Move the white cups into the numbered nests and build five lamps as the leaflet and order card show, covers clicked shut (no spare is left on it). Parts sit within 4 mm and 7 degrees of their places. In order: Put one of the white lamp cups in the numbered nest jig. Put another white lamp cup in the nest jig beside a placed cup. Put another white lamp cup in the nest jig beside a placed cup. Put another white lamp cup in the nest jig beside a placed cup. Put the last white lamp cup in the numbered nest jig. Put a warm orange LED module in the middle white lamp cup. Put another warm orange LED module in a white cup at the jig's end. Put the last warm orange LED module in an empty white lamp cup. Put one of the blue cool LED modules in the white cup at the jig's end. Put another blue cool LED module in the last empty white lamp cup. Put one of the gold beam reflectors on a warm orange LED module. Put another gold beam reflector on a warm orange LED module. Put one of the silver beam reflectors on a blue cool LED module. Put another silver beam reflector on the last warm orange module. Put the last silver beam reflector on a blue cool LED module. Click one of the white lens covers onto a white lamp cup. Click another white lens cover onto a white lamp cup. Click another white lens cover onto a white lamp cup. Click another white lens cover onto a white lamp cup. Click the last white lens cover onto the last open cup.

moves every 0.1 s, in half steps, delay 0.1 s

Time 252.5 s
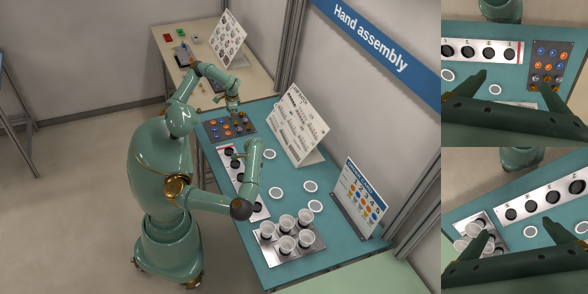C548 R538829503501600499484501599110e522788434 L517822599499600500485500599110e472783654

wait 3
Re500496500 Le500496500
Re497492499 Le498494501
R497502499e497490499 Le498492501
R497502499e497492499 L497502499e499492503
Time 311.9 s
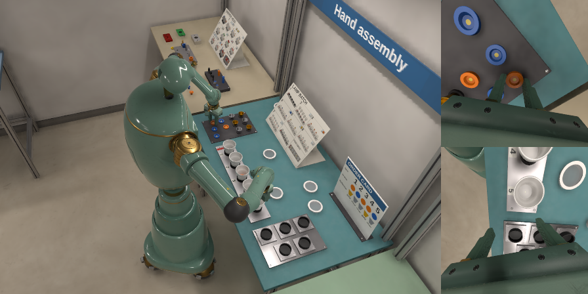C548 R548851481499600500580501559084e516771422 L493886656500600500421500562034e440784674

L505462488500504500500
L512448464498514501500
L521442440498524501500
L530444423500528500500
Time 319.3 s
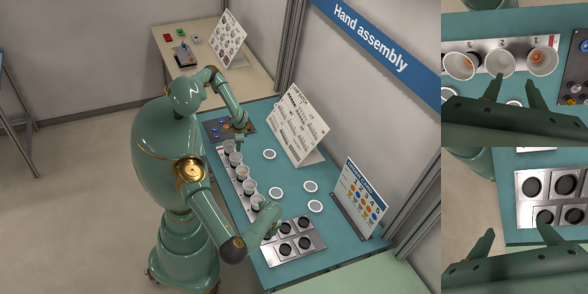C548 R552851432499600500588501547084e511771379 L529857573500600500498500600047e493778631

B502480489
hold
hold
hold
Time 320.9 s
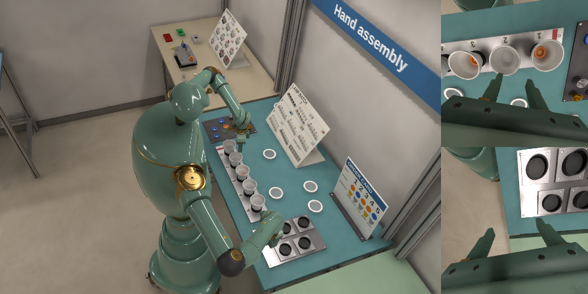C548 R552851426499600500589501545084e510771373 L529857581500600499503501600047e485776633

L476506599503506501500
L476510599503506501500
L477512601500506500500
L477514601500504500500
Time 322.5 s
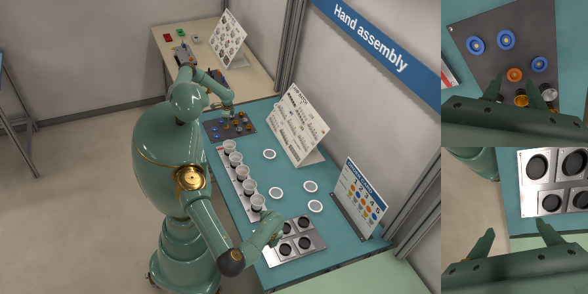C548 R552851426499600500589501545084e510771373 L513879646500600500517500599047e459776639

hold
hold
L500514500
L500526500e517506497
L500530500e519508496
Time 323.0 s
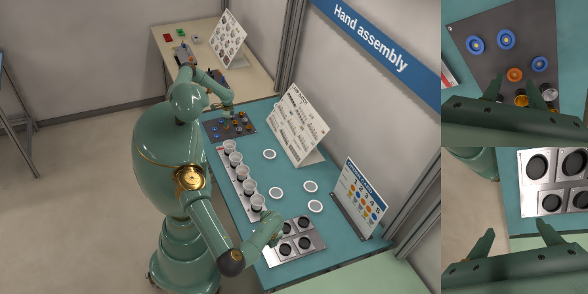C548 R552851426499600500589501545084e510771373 L513881646500600500517500599047e461777638

L500524500e514510497
L497516499e508506498
hold
hold
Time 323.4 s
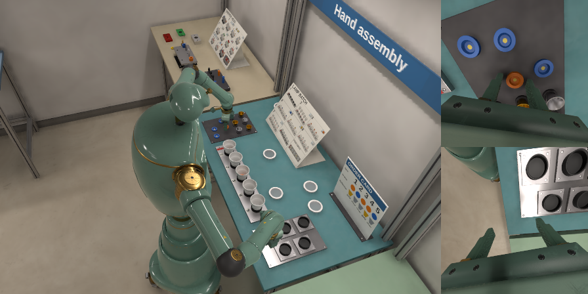C548 R552851426499600500589501545084e510771373 L513886646500600500517500599047e463778638

hold
L500500500500500500482
hold
hold
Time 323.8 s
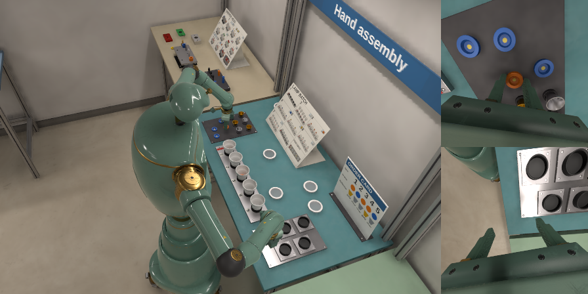C548 R552851426499600500589501545084e510771373 L513886646500600500517500599034e463778638

hold
L500488500500500500494
L501466497
L502444483
L507428459
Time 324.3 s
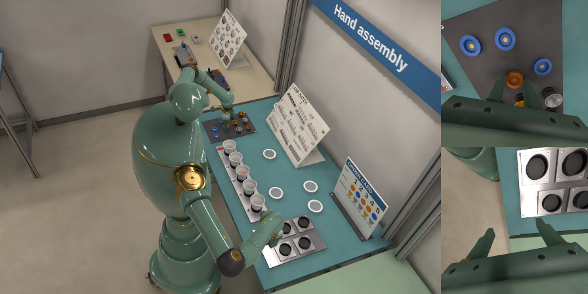C548 R552851426499600500589501545084e510771373 L513881646500600501517499599034e460775639

L513424438
L517434421498500501500
L519448409
L522460400
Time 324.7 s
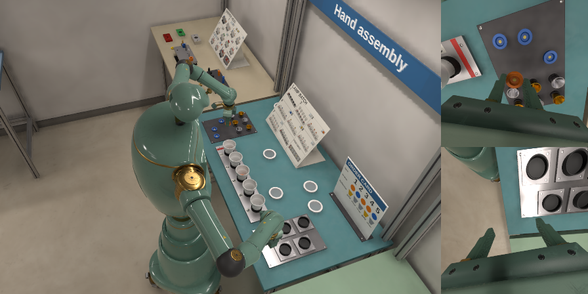C548 R552851426499600500589501545084e510771373 L516866631500600500517499599034e456771639

L524468397
L525474394
L523478395e556504493
L523482395
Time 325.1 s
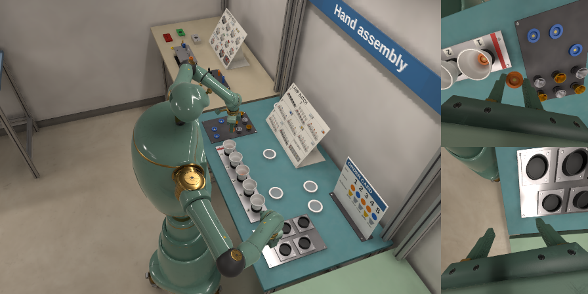C548 R552851426499600500589501545084e510771373 L522859609500600500517500599034e465772639

L523484395
L523488395
L524490392
L522492393
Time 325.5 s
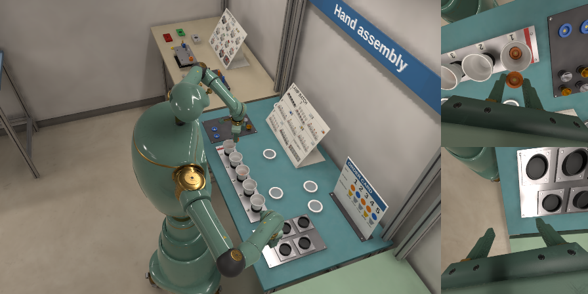C548 R552851426499600500589501545084e510771373 L527856586500600500517500599034e482775634

L524494392
L522496393
L522498393
L522500393
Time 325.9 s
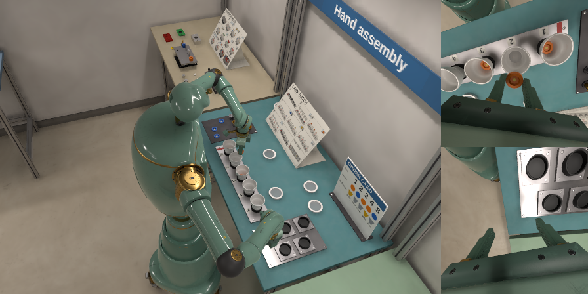C548 R552851426499600500589501545084e510771373 L532855562499600500517500599034e503778621

L523504395
L523506395
L523512395
L522518398
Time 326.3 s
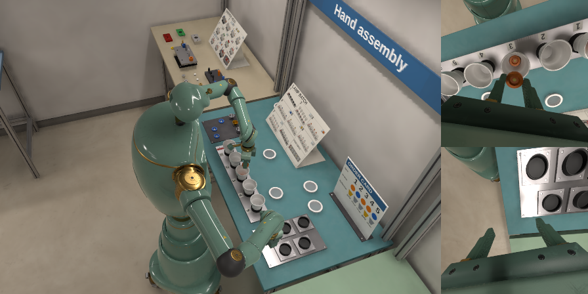C548 R552851426499600500589501545084e510771373 L537856539499600501517500599034e518781603

L520522413
L515522437
L508516466
L502508487
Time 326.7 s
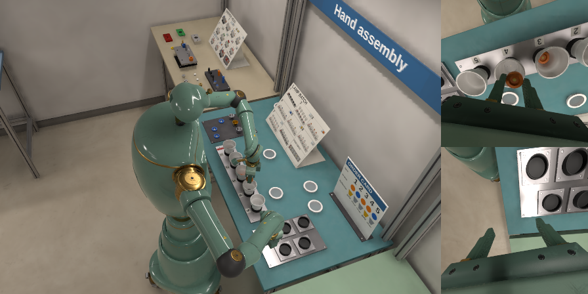C548 R552851426499600500589501545084e510771373 L541861522499600501517500599034e524785589

hold
hold
hold
L498514501
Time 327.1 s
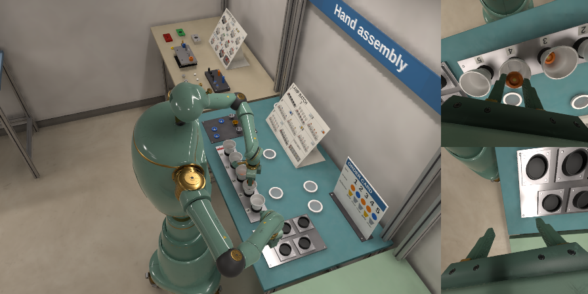C548 R552851426499600500589501545084e510771373 L541861521500600500517500599034e524785589

L498528504
L497532502
L500530500
L500530500
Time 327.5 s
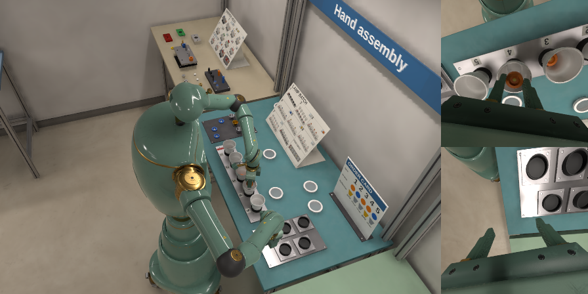C548 R552851426499600500589501545084e510771373 L541867522500600500517500599034e523789588

L498526501
L498514501
hold
hold
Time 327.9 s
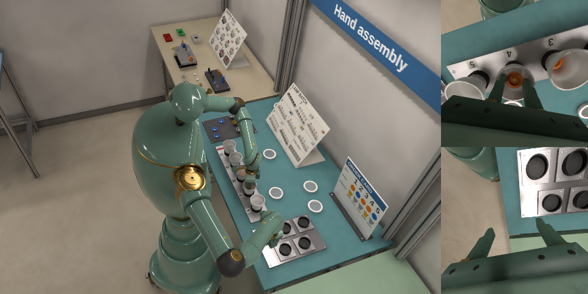C548 R552851426499600500589501545084e510771373 L541872522500600500517500599034e523792588

L500500500500500500514
hold
L498500501500500500496
hold
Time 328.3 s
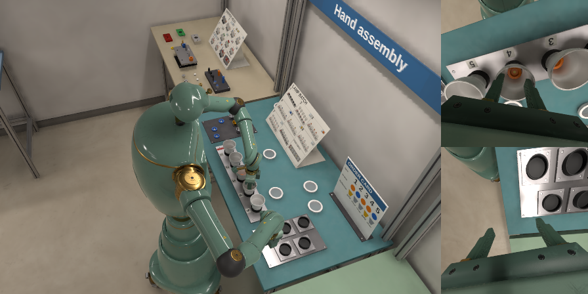C548 R552851426499600500589501545084e510771373 L541872522500600500517500599035e523792588

hold
L500498500
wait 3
L500478500500500500497
L497456506
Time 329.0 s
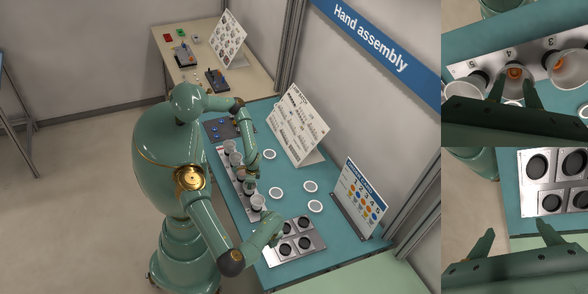C548 R552851426499600500589501545084e510771373 L541870522500600500517500599032e523791588

L485452534500498500500
L473458566500494500514
L464470587500492500500
L459482597500492500500
